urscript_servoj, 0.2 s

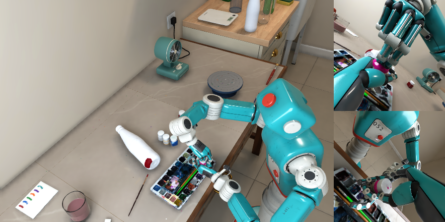R joints 109 25 -79 71 131 -103 -77, 354 -50 126, -3 -2 -100, -71 71 1, 25, tips 10 14 82, 16 48 83, 4 49 82, -7 28 37, -15 28 34. L joints 76 37 -89 118 129 20 26, 344 -84 99, -18 -98 8, -98 17 -7, 0, tips 10 -29 82, 14 -35 77, 3 -22 55, -9 -63 80, -18 -63 71. Torso joints 181. Camera 547 554 966, -9 -72 -69, -98 19 -7
servoj([1.9101, 0.4374, -1.3751, 1.2401, 2.2931, -1.8037, -1.3444]) # right
rq_move(156) # right
set_thumb([0.010, 0.014, 0.082]) # right
set_index([0.016, 0.048, 0.083]) # right
set_middle([0.004, 0.049, 0.082]) # right
set_ring([-0.007, 0.028, 0.037]) # right
set_little([-0.015, 0.028, 0.034]) # right
servoj([1.3268, 0.6488, -1.5526, 2.0587, 2.2535, 0.3558, 0.4547]) # left
rq_move(255) # left
set_thumb([0.010, -0.029, 0.082]) # left
set_index([0.014, -0.035, 0.077]) # left
set_middle([0.003, -0.022, 0.055]) # left
set_ring([-0.009, -0.063, 0.080]) # left
set_little([-0.018, -0.063, 0.071]) # left
set_torso([0.181])

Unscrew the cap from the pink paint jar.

servoj([1.9116, 0.4404, -1.3743, 1.2446, 2.2935, -1.8027, -1.3407]) # right
rq_move(217) # right
set_thumb([0.009, 0.027, 0.079]) # right
set_index([0.015, 0.041, 0.082]) # right
set_middle([0.004, 0.042, 0.081]) # right
set_ring([-0.007, 0.029, 0.037]) # right
servoj([1.3293, 0.6485, -1.5546, 2.0595, 2.2557, 0.3567, 0.4527]) # left
set_thumb([0.014, -0.056, 0.069]) # left
set_index([0.013, -0.025, 0.072]) # left
set_middle([0.003, -0.020, 0.045]) # left
set_ring([-0.009, -0.062, 0.081]) # left
set_little([-0.018, -0.064, 0.070]) # left
